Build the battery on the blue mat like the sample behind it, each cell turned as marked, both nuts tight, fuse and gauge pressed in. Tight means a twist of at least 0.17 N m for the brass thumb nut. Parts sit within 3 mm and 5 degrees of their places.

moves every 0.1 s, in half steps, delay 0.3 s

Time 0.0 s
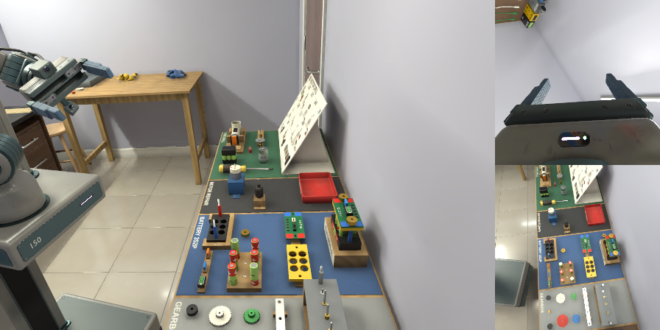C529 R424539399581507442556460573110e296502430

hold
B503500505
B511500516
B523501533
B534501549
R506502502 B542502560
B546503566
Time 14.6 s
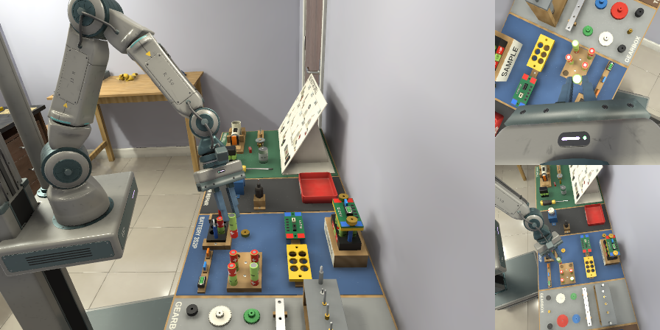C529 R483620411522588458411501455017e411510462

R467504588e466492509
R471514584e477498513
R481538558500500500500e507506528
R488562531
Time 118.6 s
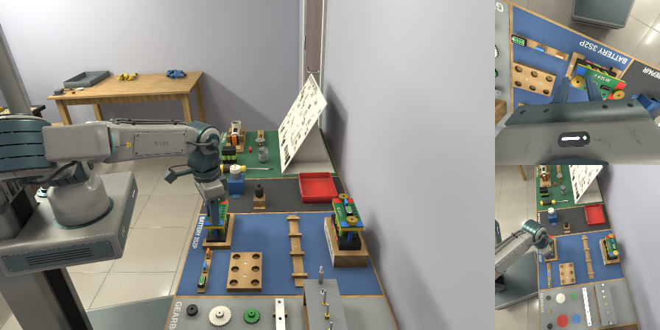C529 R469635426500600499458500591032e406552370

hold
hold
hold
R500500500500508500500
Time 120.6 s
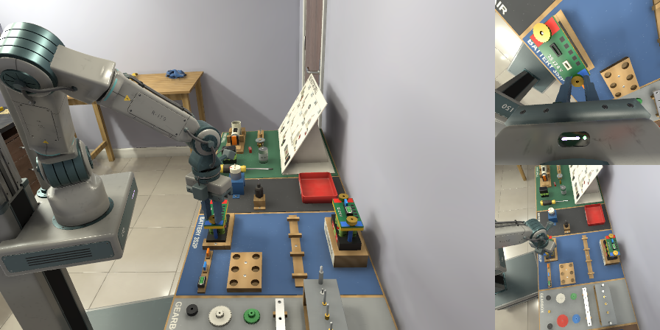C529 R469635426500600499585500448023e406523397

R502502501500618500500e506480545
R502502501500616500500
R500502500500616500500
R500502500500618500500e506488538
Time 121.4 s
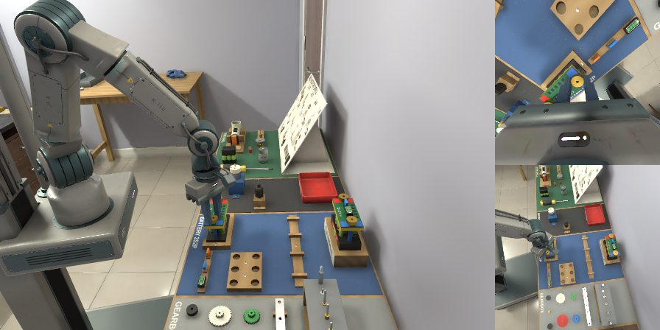C529 R469634426500600500424500435023e409514417

R500502500500616500500
R500502500500616500500
R500502500500618500500e506496522
R500502500500618500500
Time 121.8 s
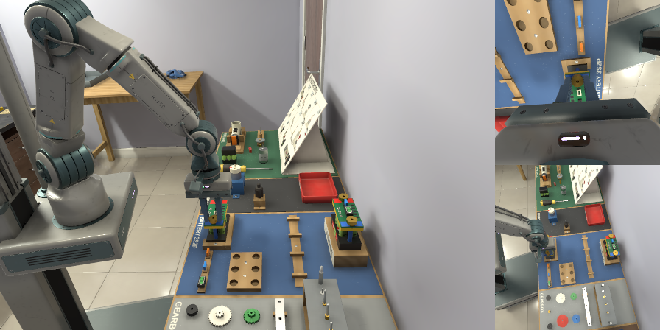C529 R470634426501600500402501518023e410512424

R500502500500618500500
R500502500500610500500
R500502500500568500500
R500502500500524500500
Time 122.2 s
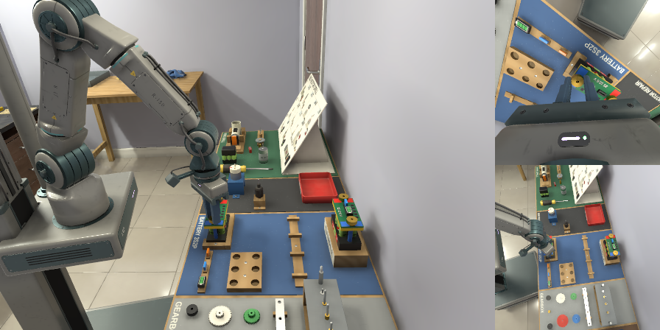C529 R470634426501600500451501587023e411511430

hold
hold
R500502500500498500510
R500502500500498500508
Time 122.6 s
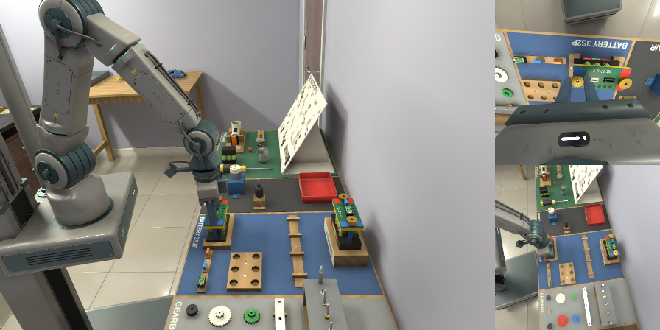C529 R470634427502600500491500600023e412511434

hold
hold
R500500500500474500500
R498500499500426500500
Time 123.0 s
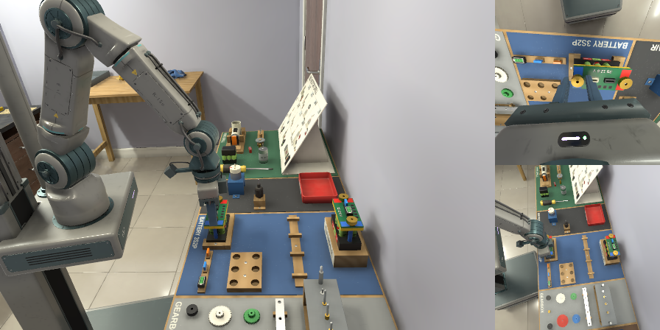C529 R470635426502600500491500600031e412511434

R498500499500394500500
R500500500500384500500
R500500500500382500500
R500500500500382500500
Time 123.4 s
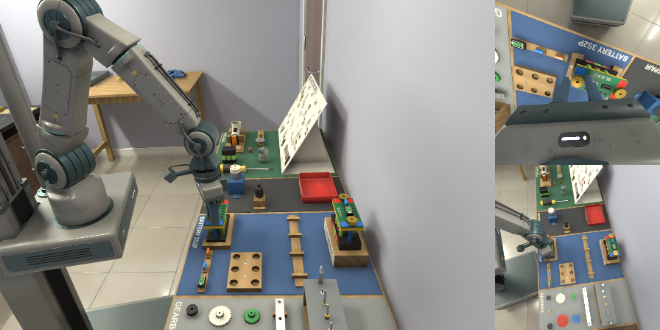C529 R469635426501600500456501590031e412511433

R500500500500382500500
R500500500500382500500
R500500500500382500500e494508468
R500500500500384500500
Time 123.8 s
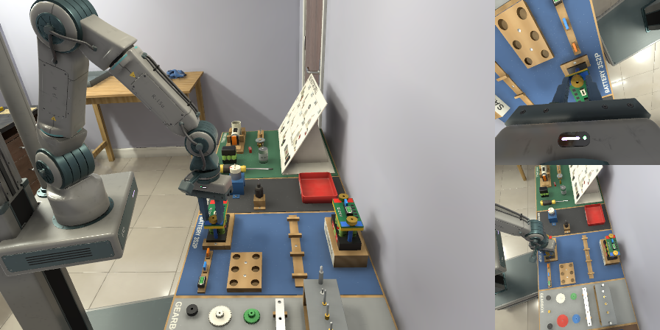C529 R469635426501600500403501523031e411511428

R500500500500384500500
R502500501500382500500e497510465
R500500500500382500500
R500500500500382500500
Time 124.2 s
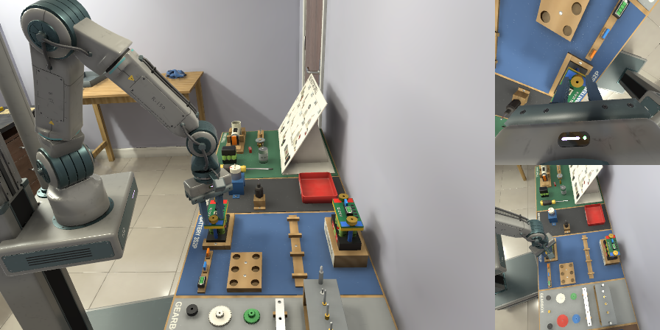C529 R469635426501600500420500440031e410513422

R500500500500382500500e496514456
R500500500500382500500
R500500500500384500500e494520452
R499500502498384499500
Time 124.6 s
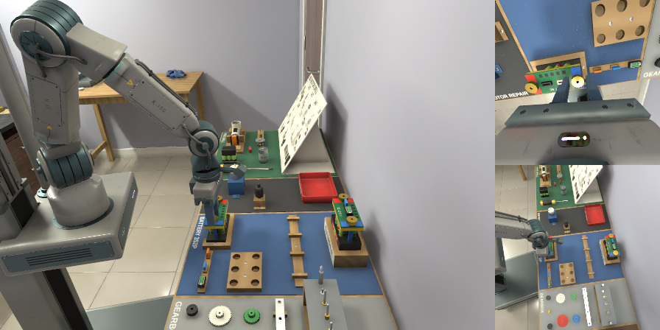C529 R469635426500600499497499400031e409515415

R500500500500382500500e495528448
R500500500500382500500
R500502500500382500500e495534444
R499500502500382500500
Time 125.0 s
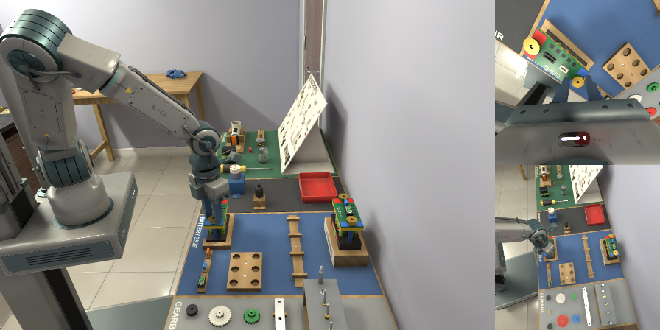C529 R469635426500600499575499434031e407519404

R500500500500384500500
R500500500500384500500e496544446
R500500500500382500500
R498500499500382500500
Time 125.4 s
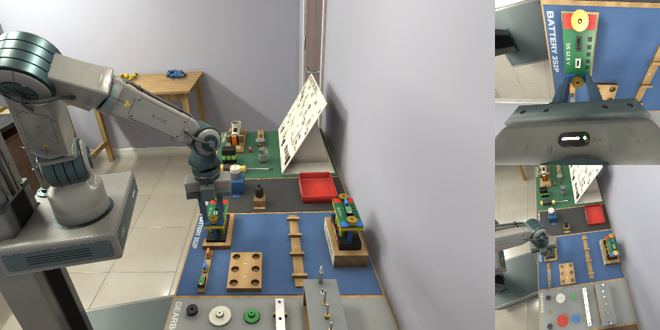C529 R469635426500600499599500517031e406526392

R500502500498382499500e498550453
R500502500501382498500
R500500500500384500500e501562453
R500500500500386500500e506564456
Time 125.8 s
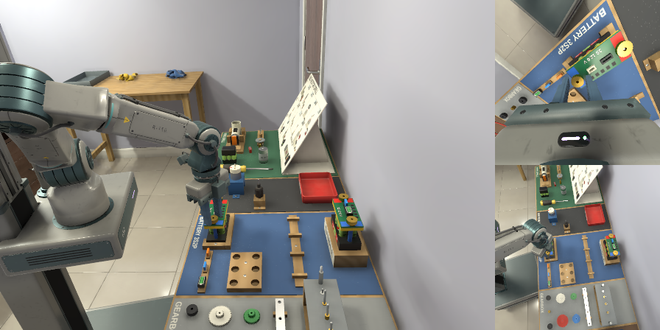C529 R469635426500600499549501587031e406536382

R500500500500408500500
R500500500500454500500
R499500502500488500500
hold
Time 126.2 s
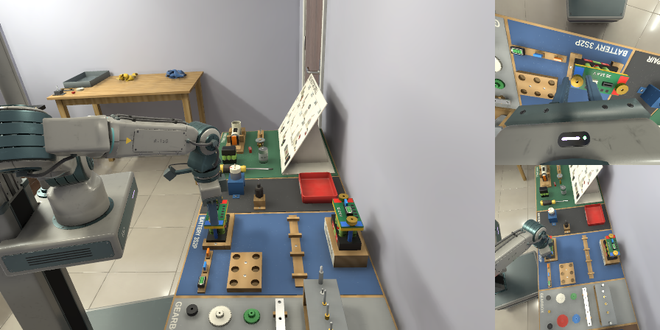C529 R469635426500600500467500594031e406549372

hold
R500500500500500500481
hold
R500500500
hold
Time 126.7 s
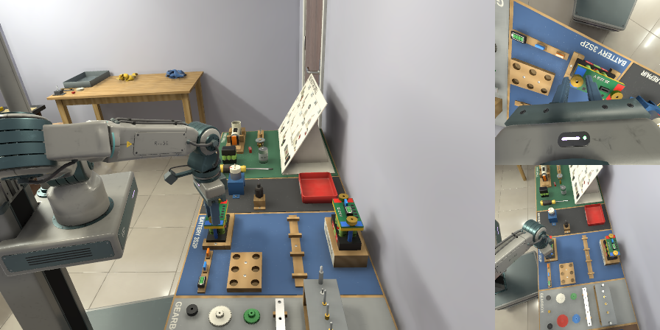C529 R469635426500600500456500590031e406551370

R500500500500522500500
R500500500500568500500e498474516
R500500500500604500500
R500500500500616500500e497452533
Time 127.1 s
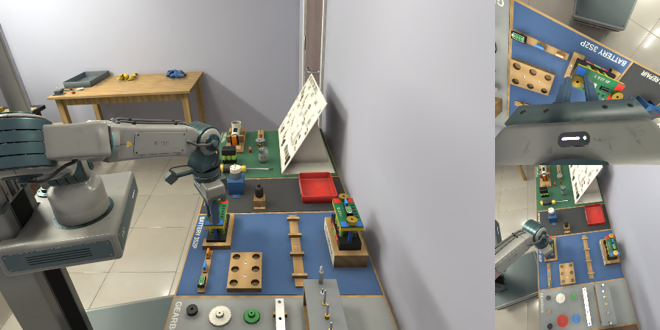C529 R469635426500600500457500590023e406551370

R500500500500618500500
R500500500500618500500e500452540
R499500502500618500500
R500500500500618500500
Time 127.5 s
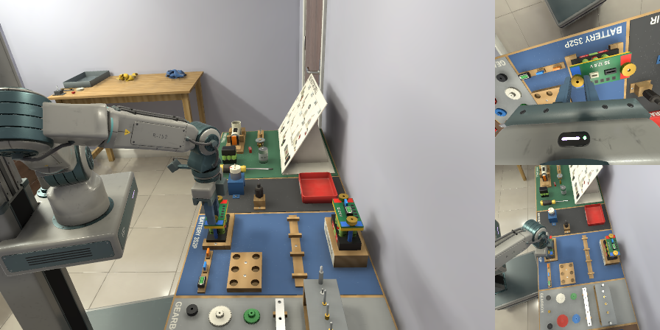C529 R469635426500600499531501595023e406543375

R500500500500618500500e503456548
R500500500502618501500
R500500500502618501500
R500500500499618502500e506462555
